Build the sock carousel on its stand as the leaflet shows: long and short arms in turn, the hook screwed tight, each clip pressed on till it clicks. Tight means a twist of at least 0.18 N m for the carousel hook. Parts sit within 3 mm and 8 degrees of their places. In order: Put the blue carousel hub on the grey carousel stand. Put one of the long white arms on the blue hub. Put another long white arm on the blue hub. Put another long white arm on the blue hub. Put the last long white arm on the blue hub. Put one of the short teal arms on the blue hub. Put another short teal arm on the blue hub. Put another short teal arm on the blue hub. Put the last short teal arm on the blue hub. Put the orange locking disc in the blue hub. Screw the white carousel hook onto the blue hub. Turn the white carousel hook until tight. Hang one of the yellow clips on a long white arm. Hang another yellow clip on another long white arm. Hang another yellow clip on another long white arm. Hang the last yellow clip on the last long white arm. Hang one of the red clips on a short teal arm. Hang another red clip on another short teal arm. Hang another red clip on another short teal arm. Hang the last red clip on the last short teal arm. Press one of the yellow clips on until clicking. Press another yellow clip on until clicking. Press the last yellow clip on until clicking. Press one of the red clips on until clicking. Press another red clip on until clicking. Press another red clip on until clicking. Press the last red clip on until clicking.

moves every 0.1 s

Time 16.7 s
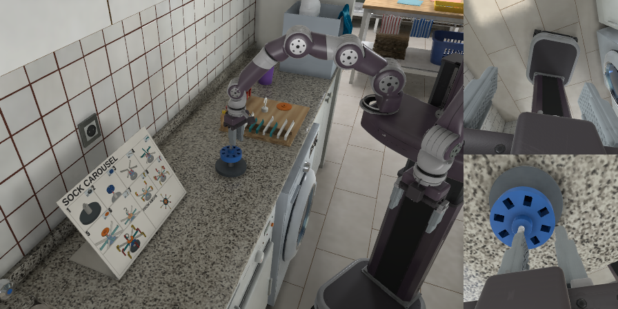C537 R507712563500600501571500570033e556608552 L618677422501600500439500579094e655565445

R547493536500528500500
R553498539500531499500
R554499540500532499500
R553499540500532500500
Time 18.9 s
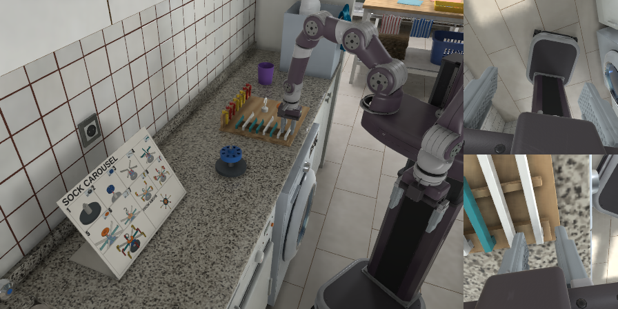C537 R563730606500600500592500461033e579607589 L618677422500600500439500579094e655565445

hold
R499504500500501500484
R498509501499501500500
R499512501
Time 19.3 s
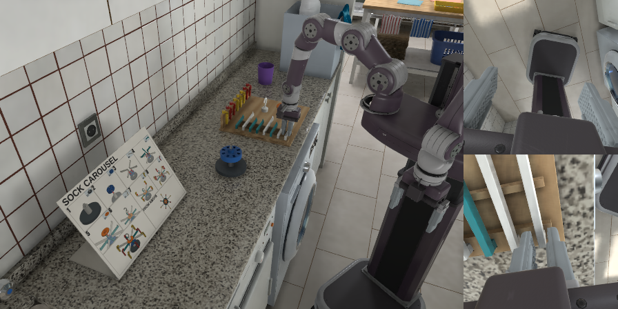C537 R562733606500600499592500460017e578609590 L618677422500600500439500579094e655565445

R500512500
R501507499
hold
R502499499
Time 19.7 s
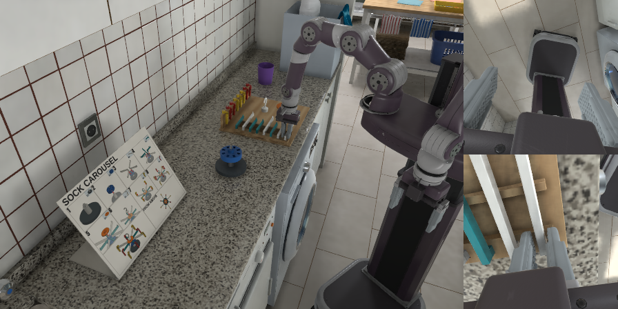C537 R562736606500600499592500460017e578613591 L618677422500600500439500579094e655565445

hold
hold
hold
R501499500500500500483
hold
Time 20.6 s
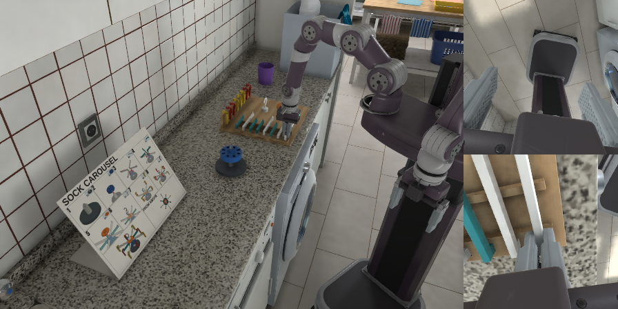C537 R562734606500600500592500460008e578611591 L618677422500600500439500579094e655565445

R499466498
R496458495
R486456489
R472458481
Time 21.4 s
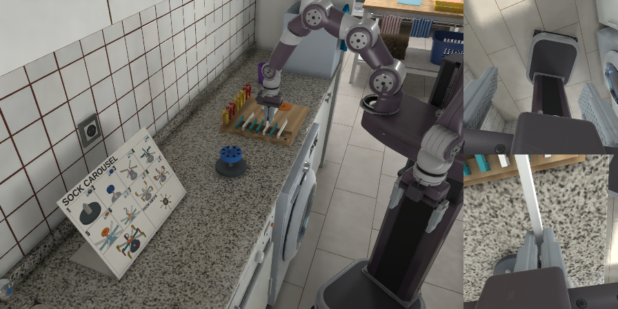C537 R537707589501600500592499460008e573592572 L618677422500600500439500579094e655565445

R449496464499499501500
R449498464
R451500465
R453502467
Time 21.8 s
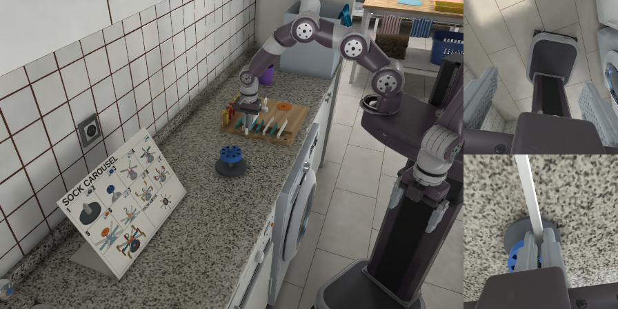C537 R515706574501600500592499461008e563599561 L618677422500600500439500579094e655565445

R461507473
R474516481
R486519489
R496515496
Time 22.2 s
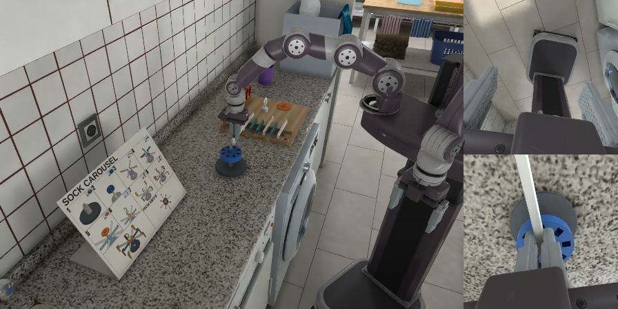C537 R504713567500600500592499461008e556610556 L618677422500600500439500579094e655565445

R501508499
R502503500
hold
hold
hold
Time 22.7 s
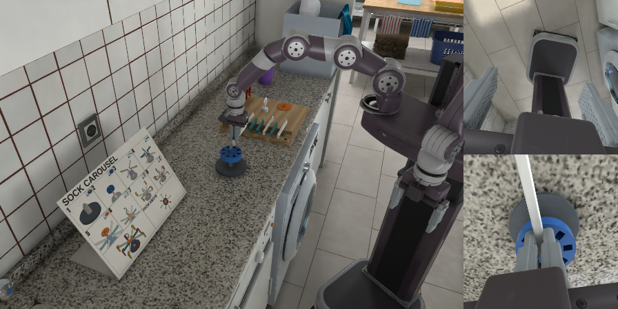C537 R504715567500600499592500461008e556612556 L618677422500600500439500579094e655565445

R501501500
R502503500
R502504500
R502504500501500500500
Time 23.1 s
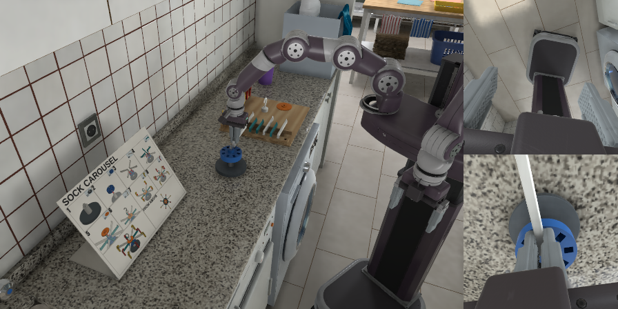C537 R504717567500600499592500461008e555613556 L618677422500600500439500579094e655565445

R502504500
R501505500
R501504500
R501504499
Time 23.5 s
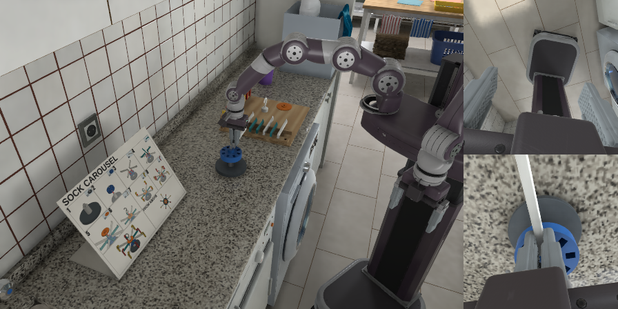C537 R504719567500600500592500461008e555615556 L618677422500600500439500579094e655565445

R502504499
R502504500
R502504500
R501503500
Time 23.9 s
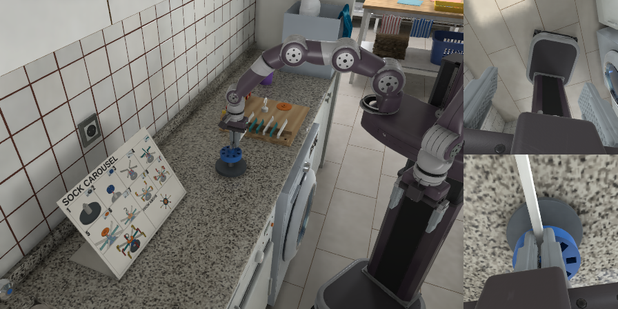C537 R504722567500600500592500461008e554617556 L618677422500600500439500579094e655565445

hold
hold
hold
R501500500500500500510
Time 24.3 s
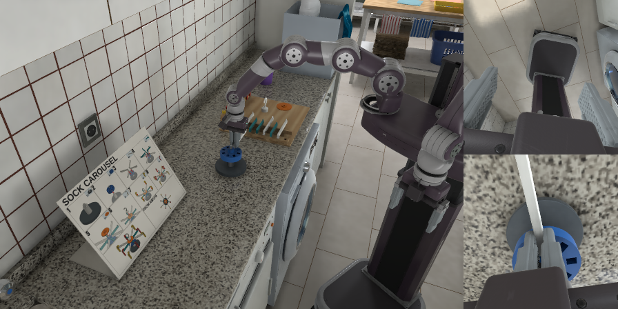C537 R504722567500600500592500461008e554618556 L618677422500600500439500579094e655565445

R501500500500500500509
hold
hold
R502494500
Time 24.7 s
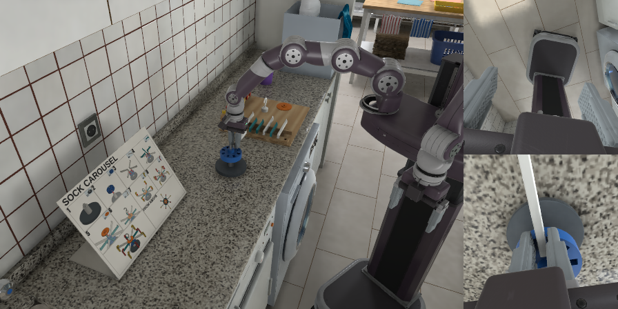C537 R504722567500600500592500461017e554618556 L618677422501600500439500579094e655565445

R502482500
R506474503
R519476513
R532482525
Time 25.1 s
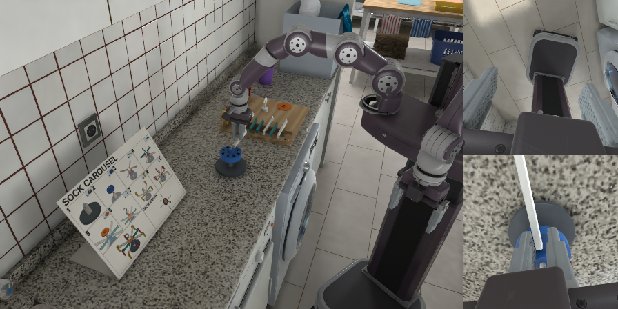C537 R509713571500600500592500461017e557609557 L618677422501600500439500579094e655565445

R543490535
R549497541500501500500
R552499542
R552500542
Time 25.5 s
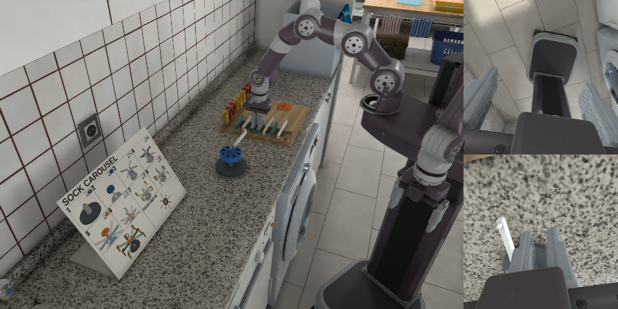C537 R530712589499600500592501460017e567599568 L618677422501600500439500579094e655565445

R552502541
R551507540
R546518537
R538529530
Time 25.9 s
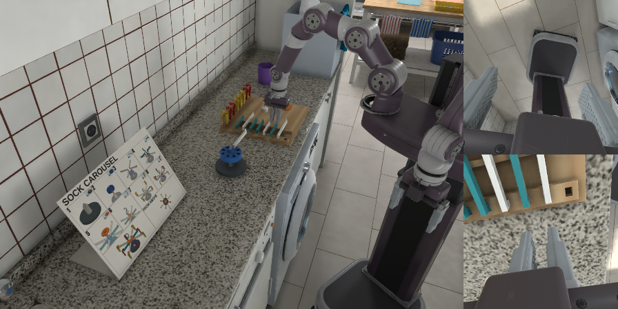C537 R550718605499600499592501460017e576599582 L618677422500600500439500579094e655565445

R523533518
R512532507
R505523502
R502513500
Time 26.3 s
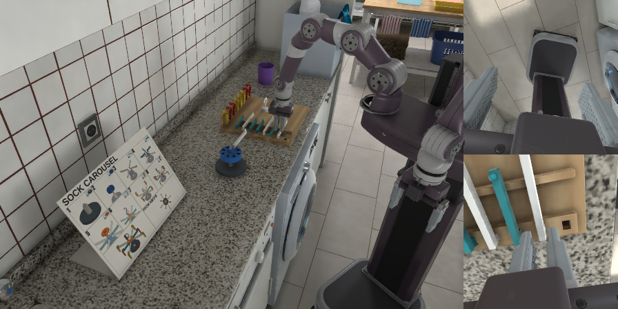C537 R555730609500600499592500460017e577609588 L618677422500600500439500579094e655565445

R502505499
hold
hold
hold
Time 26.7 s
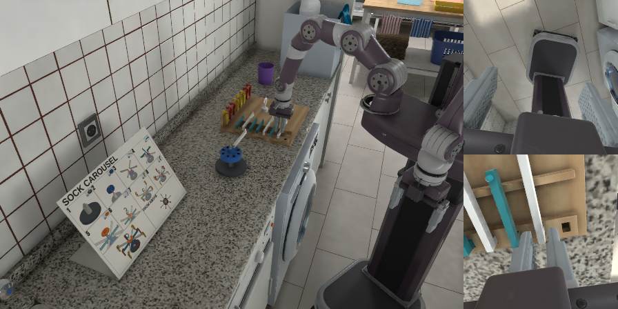C537 R555730609500600500592500460017e576610589 L618677422500600500439500579094e655565445

R500504501
R500508501500499500500
R501511501
R501512500500500500500
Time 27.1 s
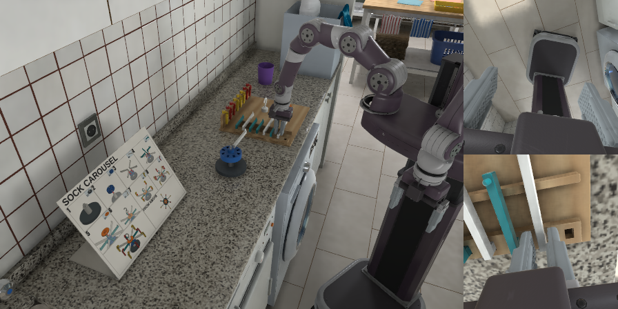C537 R555735609500600500592500461017e576613589 L618677422500600500439500579094e655565445

R501507500
hold
R501499499
R501499499
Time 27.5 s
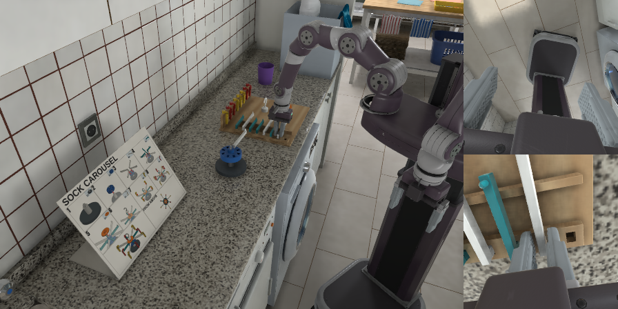C537 R555736609500600500592500461017e575615590 L618677422500600500439500579094e655565445

R501499500500500500483
R501499500
hold
hold
R501497499
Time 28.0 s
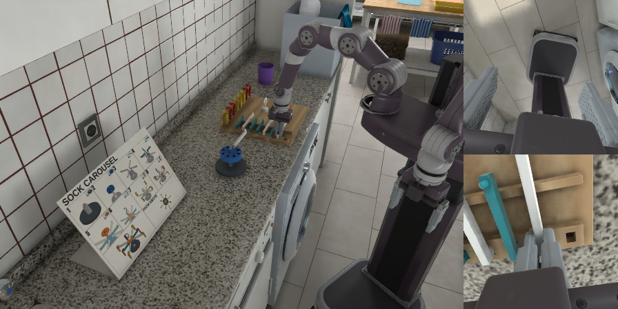C537 R555736609500600500592500461008e575615590 L618677422500600500439500579094e655565445

R501485500
R501472499500499500500
R499463496500496500500
R496459491500491500500
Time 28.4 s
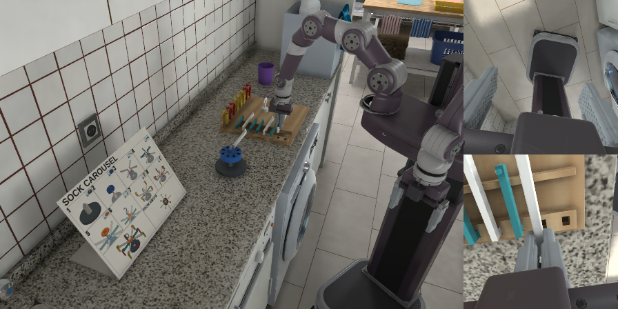C537 R554723608499600500594501465008e577606587 L618677422500600500439500579094e655565445

R489458480500479499500
R482461468499467499500
R477471461499460499500
R475482459499456500500
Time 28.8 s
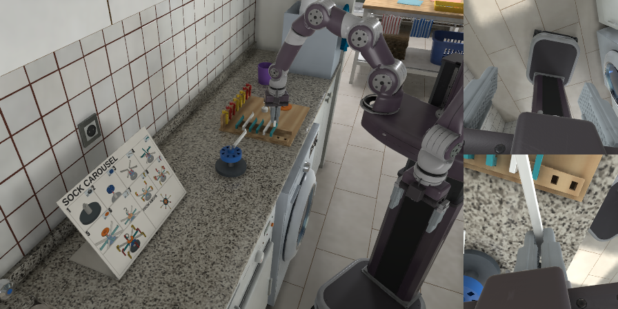C537 R545709594500600501599499516008e576593576 L618677422500600500439500579094e655565445

R475489458499455500500
R476493459499455500500
R477497461499458500500
R480499464499462500500
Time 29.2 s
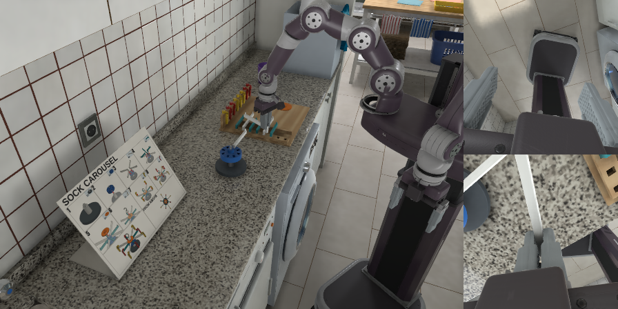C537 R534707577501600500569499572008e570592564 L618677422500600500439500579094e655565445

R484499470499468500500
R487499477499475501500
R492499485499484501500
R496499491500491501500
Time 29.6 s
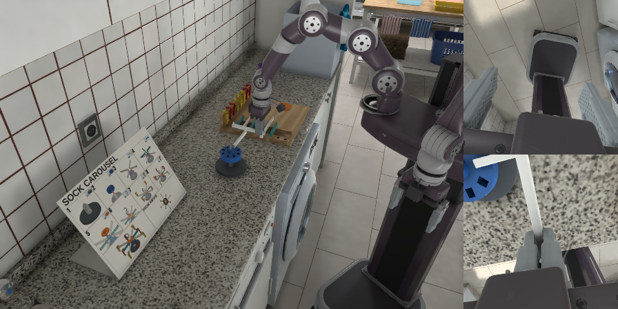C537 R529707568500600500542500591008e567593557 L618677422500600500439500579094e655565445

R499499495500495500500
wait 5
R502498500
hold
R502499500
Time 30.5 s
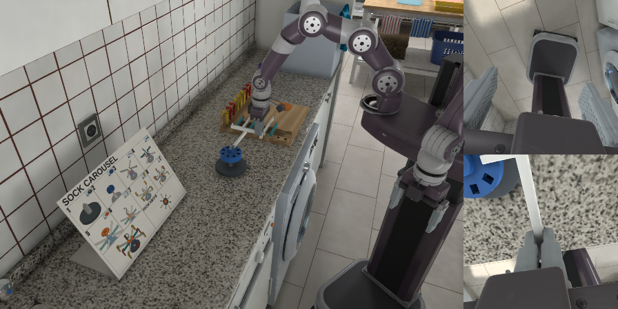C537 R528707568501600500539500592008e567593557 L618677422500600500439500579094e655565445

R502499500
hold
B500499500
B496491500
B490477501
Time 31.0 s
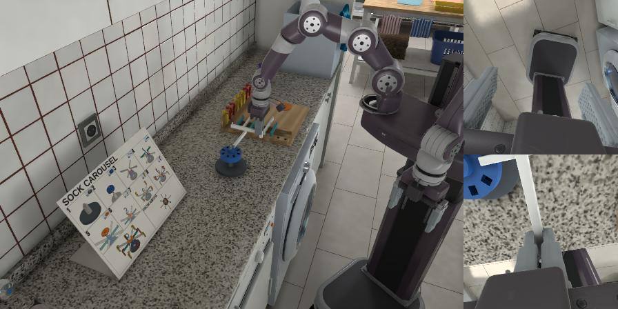C537 R528706569501600501539499592008e566593558 L617677423500600501439500579094e654565446

B485465501
B482459500
B483461500
B487470500
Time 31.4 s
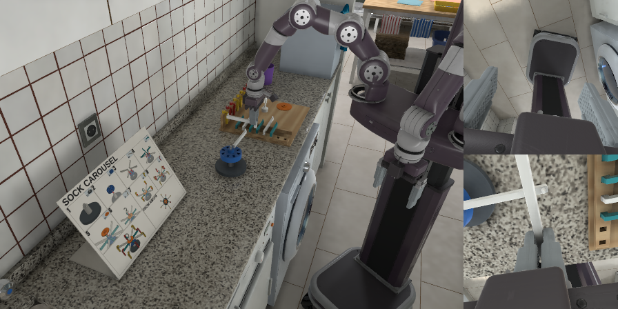C537 R523707590501600499539501592008e562593576 L612676445501600499439501579094e650565464

B494485500
hold
hold
hold
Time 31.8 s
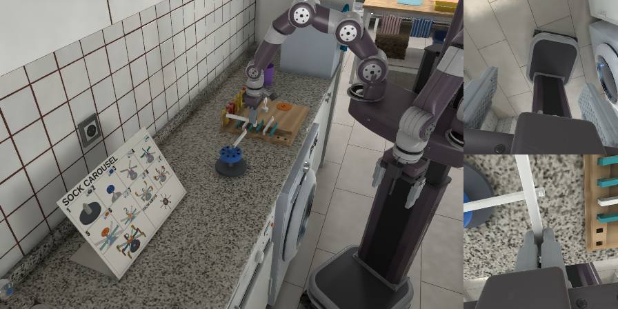C537 R523706588501600501539499592008e561592579 L613677443500600501439499579094e649565467

hold
hold
hold
hold
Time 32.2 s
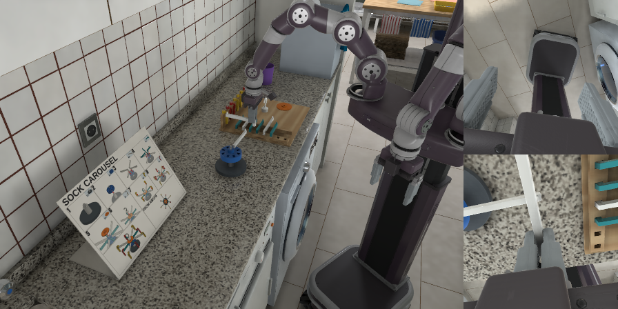C537 R522707591501600500539500592008e561593579 L612676446501600500439500579094e649565468

hold
hold
R498498494500494500500
R493499489500487500500
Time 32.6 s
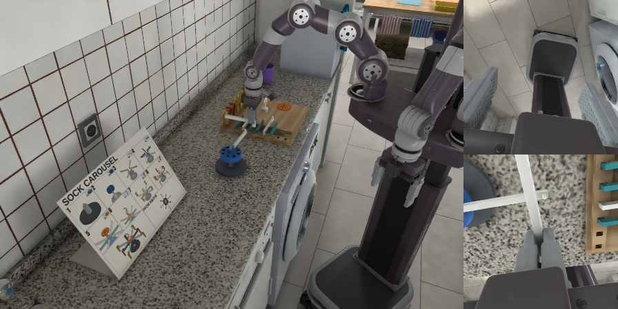C537 R522707588501600500533500594008e561593578 L612677444500600500439500579094e649565468

R487500479500476500500
R481499468500465501500
R477498460500458501500
R475498456499455501500
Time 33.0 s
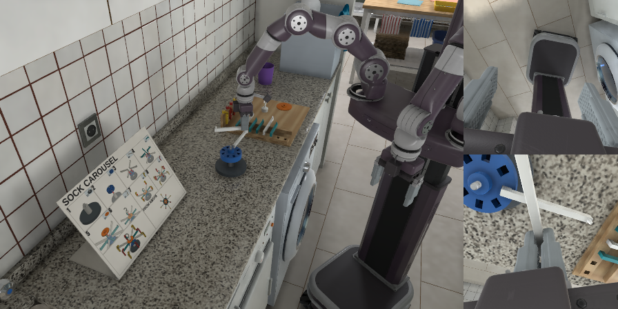C537 R512707574501600501478499598008e557596570 L612677445500600500439500579094e649565468

R475499456499454501500
R475499458499454501500
R476501460499456501500
R478503463499460501500
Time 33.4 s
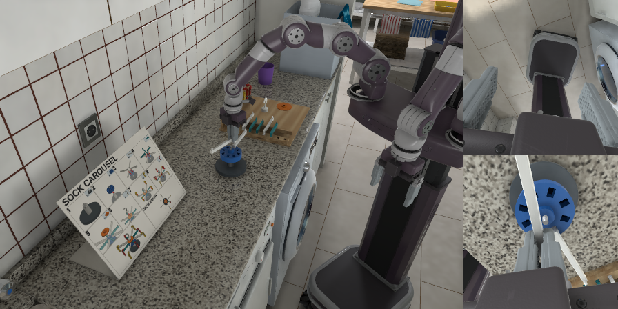C537 R501707555501600500421500562008e553602559 L612677445500600500439500579094e649565468

R483511471499470501500
R489518481499480501500
R496517491500490501500
R500511498500497501500
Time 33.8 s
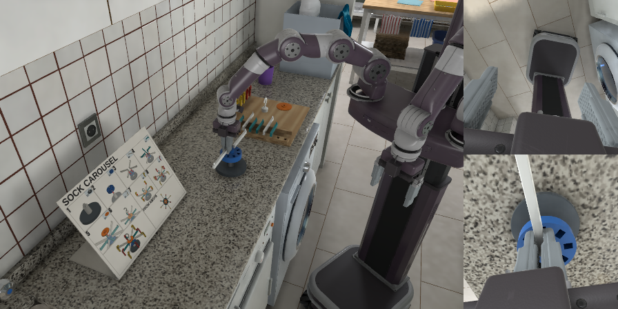C537 R496714548500600500408500539008e549612554 L612677445500600500439500579094e649565468

R502505500
hold
hold
hold
hold
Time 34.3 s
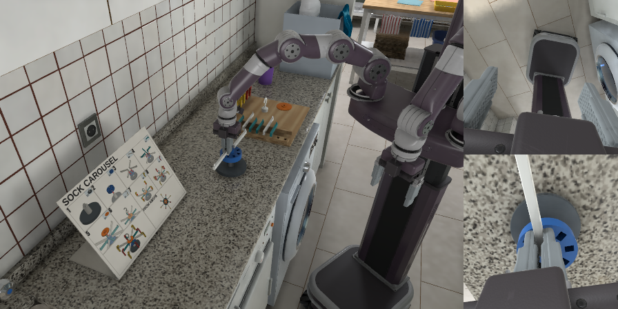C537 R496715548500600500408500539008e549613554 L612677445500600500439500579094e649565468

hold
R501498501
hold
R501498501
hold
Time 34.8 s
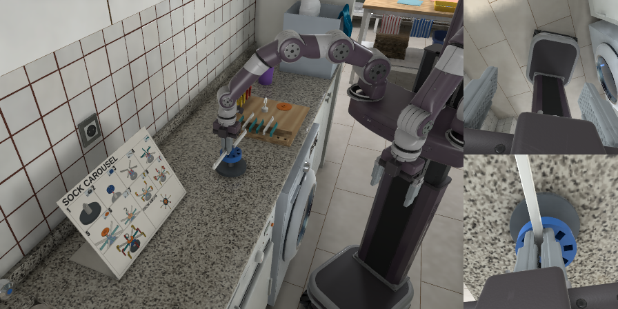C537 R496715549500600500408500539008e549613554 L612677445500600500439500579094e649565468

R501499500
hold
R501500499
R501502498
R501503498
